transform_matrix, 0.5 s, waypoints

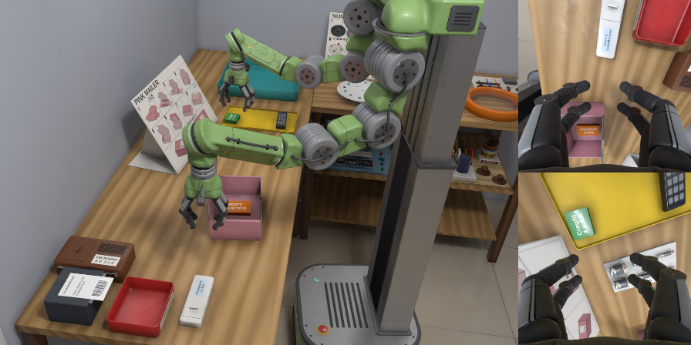R 483 -425 120, 0 0 -100, -89 45 0, 73, tips 18 -45 146, 18 45 146, -18 45 147, -18 -45 147. L 547 351 178, 0 0 -100, 100 -3 0, 42, tips 18 29 147, 18 -29 147, -18 -29 146, -18 28 147. Base. Camera 441 1423 1070, -2 -82 -57, -100 1 3
right matrix: -0.452 -0.892 -0.002 0.483 -0.892 0.452 0.005 -0.425 -0.003 0.004 -1.000 0.120; gripper: 0.073; thumb: 0.018 -0.045 0.146; index: 0.018 0.045 0.146; middle: -0.018 0.045 0.147; ring: -0.018 -0.045 0.147
left matrix: 0.027 1.000 0.002 0.547 1.000 -0.027 -0.002 0.351 -0.002 0.003 -1.000 0.178; gripper: 0.042; thumb: 0.018 0.029 0.147; index: 0.018 -0.029 0.147; middle: -0.018 -0.029 0.146; ring: -0.018 0.028 0.147
base: 0.000 0.000 0.000

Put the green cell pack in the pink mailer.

right matrix: -0.252 -0.968 -0.002 0.494 -0.968 0.252 -0.002 -0.506 0.002 0.001 -1.000 0.075; gripper: 0.074; index: 0.018 0.044 0.146; middle: -0.018 0.045 0.146; ring: -0.018 -0.044 0.147
left matrix: 0.028 1.000 0.002 0.547 1.000 -0.028 -0.003 0.351 -0.003 0.002 -1.000 0.178; gripper: 0.043; middle: -0.018 -0.030 0.146
